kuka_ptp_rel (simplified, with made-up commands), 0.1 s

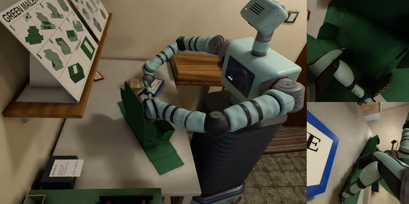R joints 27 71 -41 96 130 -46 -104, 472 -293 23, 55 14 -82, -20 98 4, 81, tips 13 -11 103, 18 90 104, 4 91 105. L joints 84 23 -84 67 92 -70 1, 553 12 33, 17 48 -86, -20 87 45, 81, tips 13 31 88, 18 -110 89, 4 -111 91. Torso joints 236. Base. Camera 776 648 824, -29 -72 -64, -95 31 8

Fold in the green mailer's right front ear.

R: PTP_REL {A1 4.23, A2 -1.21, A3 -2.26, A4 -2.28, A5 1.11, A6 -3.95, A7 4.91}
R: SET_middle({middle_x 0.6, middle_y -0.7, middle_z 0.9})
L: PTP_REL {A1 0.01, A2 0.04, A3 -0.01, A4 0.10, A5 -0.03, A6 0.00, A7 0.07}
